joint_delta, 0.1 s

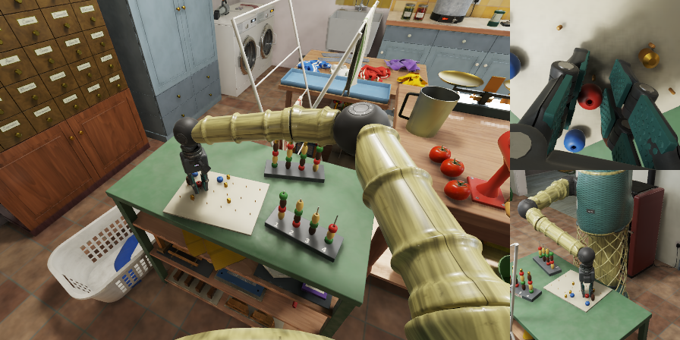R joints 92 5 74 79 95 75 -132, 760 204 33, 0 0 -100, -42 91 0, 23. Torso joints 628. Base. Head 0 43. Camera 134 0 682, 74 0 -68, 0 -100 0

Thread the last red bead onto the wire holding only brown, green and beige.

R505501503503504504500496 B500500500
